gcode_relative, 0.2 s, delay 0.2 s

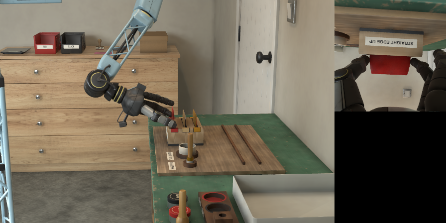R 501 -245 91, 84 -31 -45, 34 94 -1, 105, tips 0 -65 176, 30 109 168, 0 63 178, -30 109 168. Camera -202 -1860 569, 38 89 -25, 92 -40 0

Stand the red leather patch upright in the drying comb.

G91 G1 X0.0 Y0.0 Z0.0 A0.0 B0.0 C0.0 S106.7
M100 (thumb) 0.0 -3.0 0.0
M100 (middle) 0.0 3.6 0.0
